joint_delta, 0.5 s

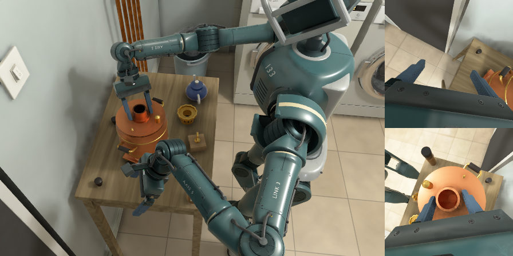R joints 78 -11 -60 38 -92 97 -83, 506 120 240, -34 40 -85, 76 65 1, 62. L joints 117 88 -119 130 61 -77 -110, 412 400 239, 46 22 -86, 42 -91 -1, 110. Torso joints 442. Base. Camera 160 772 1074, 15 -60 -79, -96 -26 2

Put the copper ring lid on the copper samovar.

R499496498492500498495513 B500500500
